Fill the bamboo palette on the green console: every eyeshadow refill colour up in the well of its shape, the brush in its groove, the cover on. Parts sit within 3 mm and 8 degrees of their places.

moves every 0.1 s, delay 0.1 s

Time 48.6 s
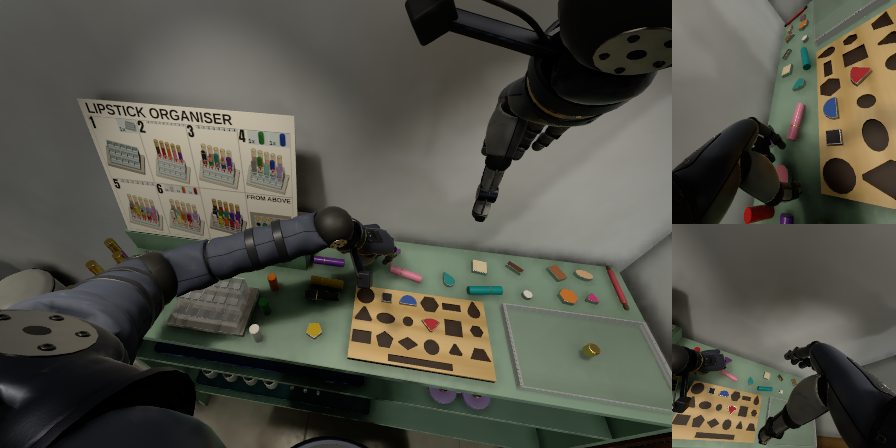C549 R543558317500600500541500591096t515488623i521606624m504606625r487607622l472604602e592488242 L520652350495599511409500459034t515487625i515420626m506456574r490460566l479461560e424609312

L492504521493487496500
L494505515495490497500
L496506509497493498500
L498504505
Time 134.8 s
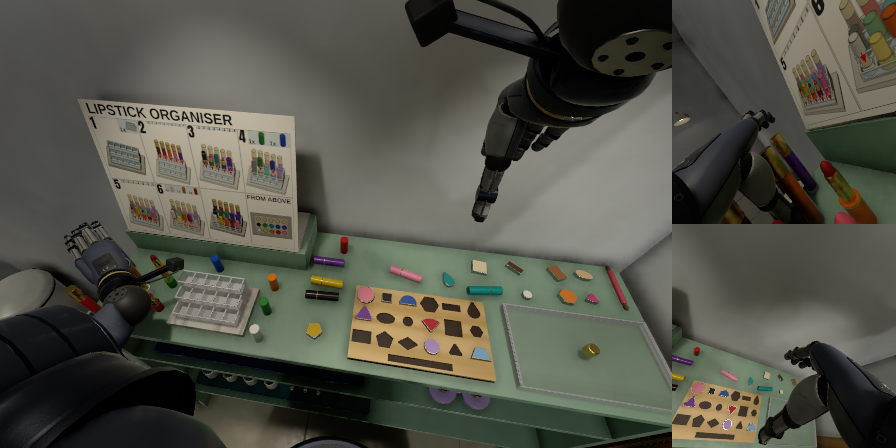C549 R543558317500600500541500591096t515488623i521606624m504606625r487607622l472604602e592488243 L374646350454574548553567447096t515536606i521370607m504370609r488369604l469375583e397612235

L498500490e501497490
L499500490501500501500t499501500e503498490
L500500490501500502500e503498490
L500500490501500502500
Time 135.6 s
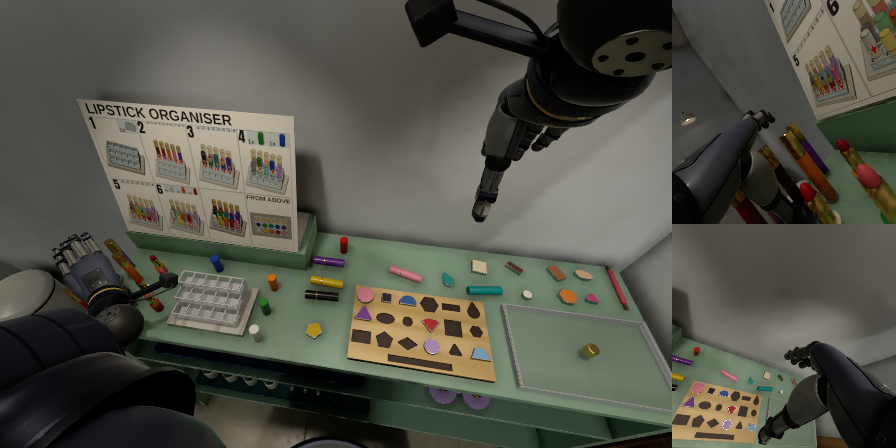C549 R543558317500600500541500591096t515488623i521606624m504606625r487607622l472604602e592488242 L373646341452573549551568448096t515536607i521370607m504370609r488369604l469375583e398610226

L497502491t496502498
L496502492499500500500t498502498
L495503492498500499500t499502497
L494503492498501498500t499502497
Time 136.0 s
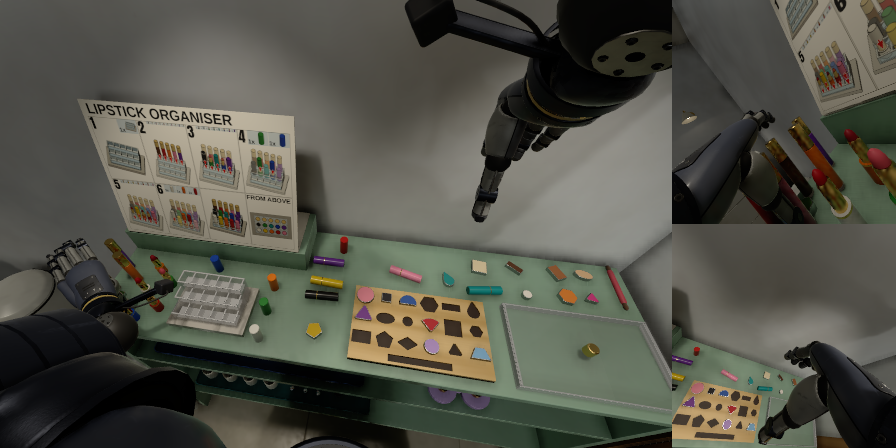C549 R543558317500600500541500591096t515488623i521606624m504606625r487607622l472604602e592488243 L372646337453574548552567448096t513537606i521370607m504370609r488369604l469375583e398609223

L495503492498501498500t497501497e494491494
L496503492498500498500e495491495
L497502492498500499500t499501498
L498502491498500499500
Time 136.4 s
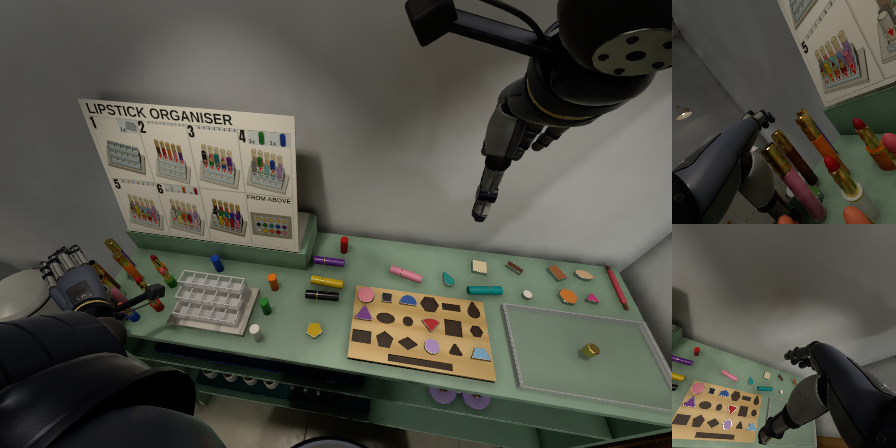C549 R543558317500600500541500591096t515488623i521606624m504606625r487607622l472604602e592488243 L371647334456577546555563445096t512537605i521370607m504370609r488369604l469375583e397605220

L499502491499500499500t502502498
L500501492499500499500t502502498
L500501493499500499500t503502498
L500501495
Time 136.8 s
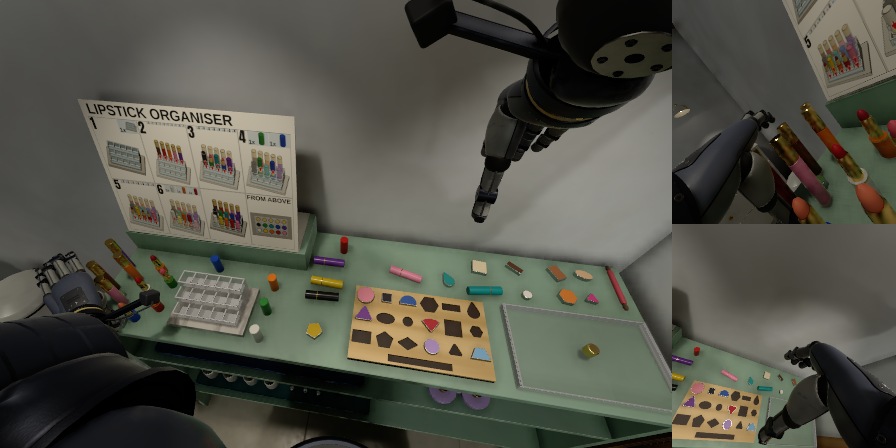C549 R543559317500600500541500591096t515488623i521606624m504606625r487607622l472604602e592488243 L371648330458579544556561444096t513537605i521370607m504370609r488369604l469375583e396603217

Lt502502498
Lt502502498
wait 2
L500498500
L500495500
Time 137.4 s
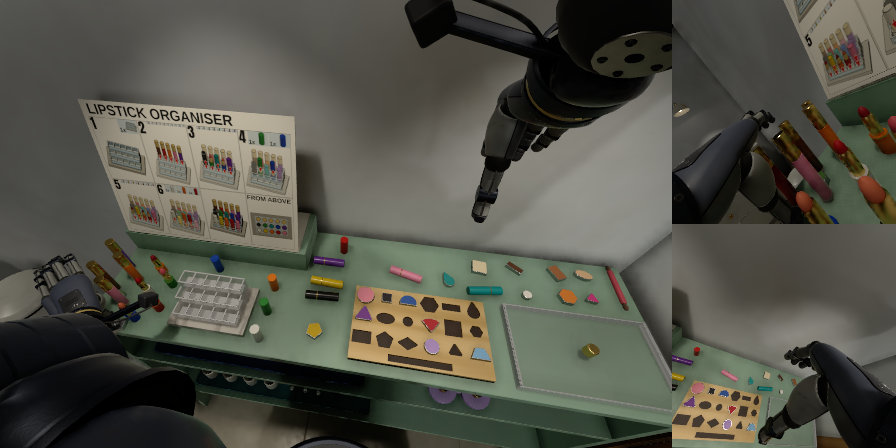C549 R543559317500600500541500591096t515488623i521606624m504606625r487607622l472604602e592488243 L371648329458580544556561443096t515537605i521370607m504370609r488369604l469375583e397602216

L500493501
L501492501t500500501e501501498
L500494500t500499501e503502498
L500498500
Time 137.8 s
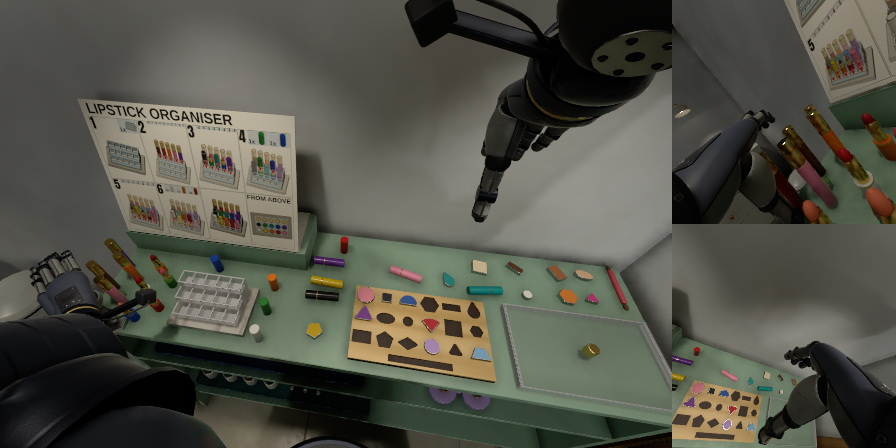C549 R543558317500600500541500591096t515488623i521606624m504606625r487607622l472604602e592488242 L371645329458579544556561444096t515537605i521370607m504370609r488369604l469375583e397601216

Lt500499501
hold
L500499499
L501493497499502498500e501496494
L502487493498503496500e501491489
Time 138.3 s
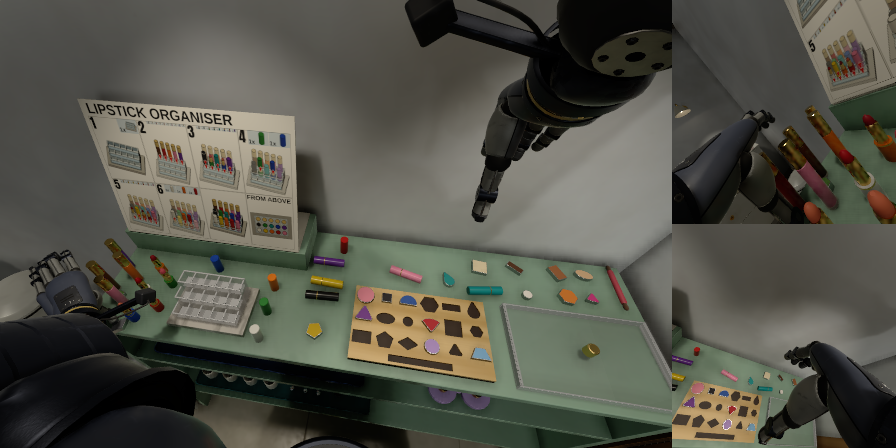C549 R543558317500600500541500591096t515488623i521606624m504606625r487607622l472604602e592488242 L371645329458579544556561444096t515536606i521370607m504370609r488369604l469375583e397602215

L503485487496505494500e497480483
L504486481494508491500e494469479
L505489478492509488500e496467477
L506491477491509487500e509480476
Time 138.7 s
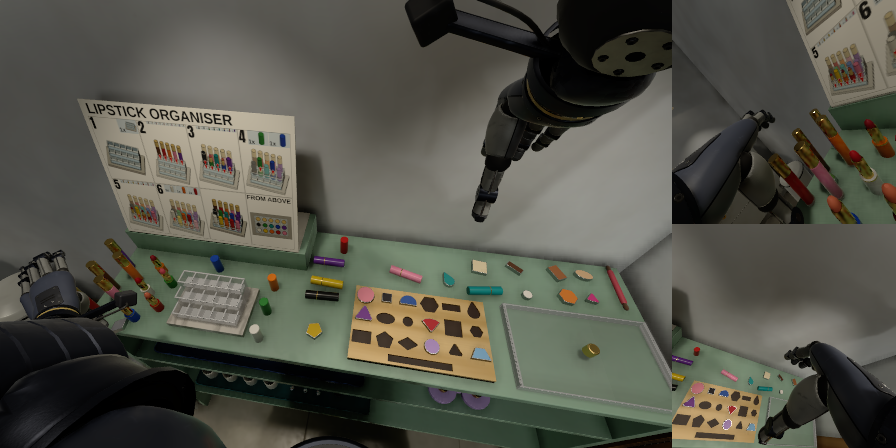C549 R543558317500600500541500591096t515488623i521606624m504606625r487607622l472604602e592488242 L372639323469586542556552436096t515536606i521370607m504370609r488369604l469375583e396593208

L506493477491510488500e520495477
L506494477491510488500e521500481
L507496478491509488500e517501486
L507498478491509488500e513500490
